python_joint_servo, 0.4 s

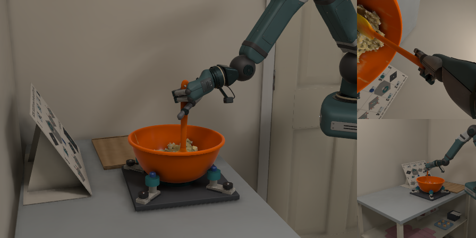R joints -43 26 118 -40 -82, 551 413 283, 96 8 -27, -9 99 -5, 0, tips 64 97 78, 23 46 57, 5 45 53. Torso joints 713. Base. Camera 30 1611 606, 36 -89 -28, -93 -38 0
arm.servo_j([-0.747, 0.452, 2.062, -0.697, -1.440])
arm.gripper.move(0.000)
arm.move_thumb(0.064, 0.097, 0.078)
arm.move_index(0.023, 0.046, 0.057)
arm.move_middle(0.005, 0.045, 0.053)
torso.move(0.713)
base.move(0.000, 0.000, 0.000)

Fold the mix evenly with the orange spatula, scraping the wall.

arm.servo_j([-0.618, 0.371, 2.083, -0.629, -1.350])
arm.move_thumb(0.064, 0.096, 0.079)
arm.move_index(0.023, 0.048, 0.055)
arm.move_middle(0.005, 0.048, 0.052)
